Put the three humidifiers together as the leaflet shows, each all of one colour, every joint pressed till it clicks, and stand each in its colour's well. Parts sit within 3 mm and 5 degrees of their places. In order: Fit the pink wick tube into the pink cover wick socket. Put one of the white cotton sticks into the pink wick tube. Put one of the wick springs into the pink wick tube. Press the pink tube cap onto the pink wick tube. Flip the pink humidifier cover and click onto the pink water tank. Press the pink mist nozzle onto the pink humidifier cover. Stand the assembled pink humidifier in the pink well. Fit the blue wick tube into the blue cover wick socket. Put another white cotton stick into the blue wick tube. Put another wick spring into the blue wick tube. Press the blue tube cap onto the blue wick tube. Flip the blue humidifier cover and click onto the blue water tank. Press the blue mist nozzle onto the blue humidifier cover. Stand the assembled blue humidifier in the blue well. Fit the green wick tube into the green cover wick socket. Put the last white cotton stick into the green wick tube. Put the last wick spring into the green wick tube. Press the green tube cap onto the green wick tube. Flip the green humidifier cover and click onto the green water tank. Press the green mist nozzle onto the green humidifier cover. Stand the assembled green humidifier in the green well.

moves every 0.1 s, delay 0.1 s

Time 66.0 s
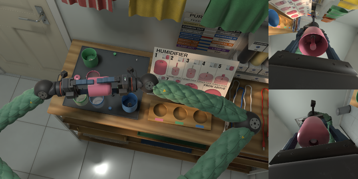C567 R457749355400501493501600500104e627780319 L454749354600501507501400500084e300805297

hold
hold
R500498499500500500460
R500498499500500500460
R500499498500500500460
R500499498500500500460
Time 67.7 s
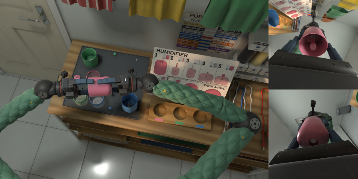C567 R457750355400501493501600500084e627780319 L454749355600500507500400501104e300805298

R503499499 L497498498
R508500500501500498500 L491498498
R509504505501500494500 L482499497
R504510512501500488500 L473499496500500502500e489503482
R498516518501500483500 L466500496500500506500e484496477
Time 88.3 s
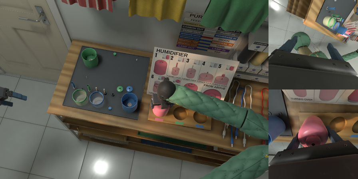C567 R532812353500600500600500507084e641743289 L359779348557582504582443506104e275788244

hold
hold
hold
R501500499500500500520 L501498499500500500460
L501498499500500500460
L501498499500500500460
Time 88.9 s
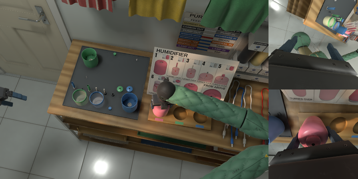C567 R532813353500600501600500507090e641743290 L359779348557582504582443506104e275788244

L501499499500500500460
L501499499500500500460
L501498499500500500466
hold
hold
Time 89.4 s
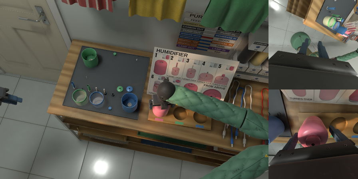C567 R532813353500600501600500507104e641743290 L359779348557582504582442506030e275788244

R501494499 L506501503500500502500
R501486499 L515505509500500505500
R501476499 L526510518500500508500
R502467500e496488498 L535513524499500511500e515504553
R507463501e499488494 L539515528499500513500
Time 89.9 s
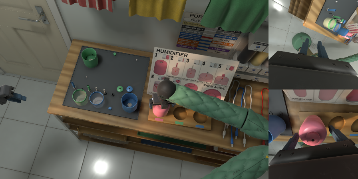C567 R532808353500600501600500507104e641742289 L364782352552585504585447506030e277789253

R516464503e503494490 L540515528499500513500
R526469504e508503487 L540516528500500513500
R533474506e510508485 L541516528500500513500
R535480507e511511486 L539514528500500513500
R536483508e510511487 L539515528499500512500
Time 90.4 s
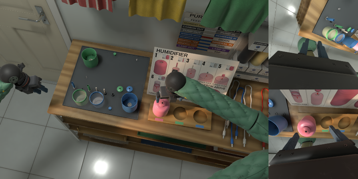C567 R539792355500600501600500507104e644741281 L382790366534594502594466507030e288789282

R537484508e509510487 L539516528499500512500
R538485508 L538516528499500513500e535484549
R537487507 L536516526500500513500
R537487507 L533516525500500512500
R533489507 L525518519500500509500e526479527
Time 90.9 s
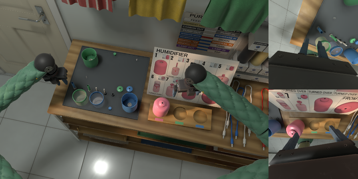C567 R561784360500600500600500508104e651748272 L404799382509600500599491507030e306784307

R526490506 L513515511500500505500
R516493503 L501507502
L499505499501500500500
L498501499
hold
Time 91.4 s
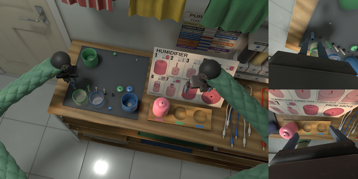C567 R573781363500600500600500507104e653752268 L412806388500600500600500507030e313779314

R500499499
hold
hold
hold
hold
R498497499 L498499499
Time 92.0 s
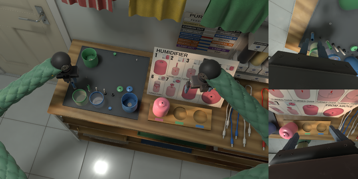C567 R573781363500600500600500507104e653752268 L412806388500600500600500507030e313779314

R497497499 L497499499
L497499498
hold
hold
hold
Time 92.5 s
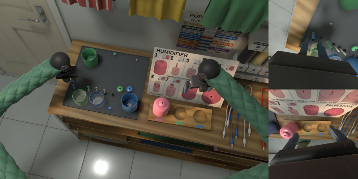C567 R572780363500600501600500507104e653752269 L411807387500600500600500507030e312779313

L499512499
L499524500
L498525500
L499516499
R499498498 L499509498
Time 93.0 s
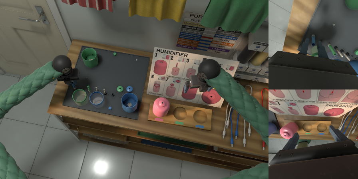C567 R572781363500600500600500507104e653752269 L411815388500600500600500507030e311783313

L500503498
L500500499
hold
hold
hold
hold
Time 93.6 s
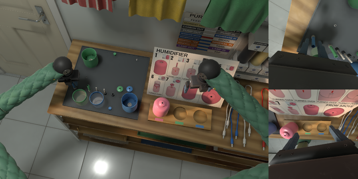C567 R572780363500600500600500507104e653752269 L411817388500600500600500507030e311784313

hold
L500498499
hold
hold
hold
L499499499500500500470
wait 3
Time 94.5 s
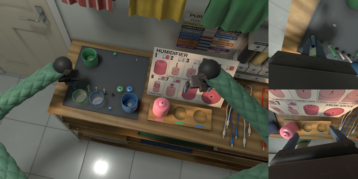C567 R572780363500600500600500507104e653752269 L411817388500600500600500507011e311784313

hold
hold
L499495499
L499488499
L500475499
L502460498
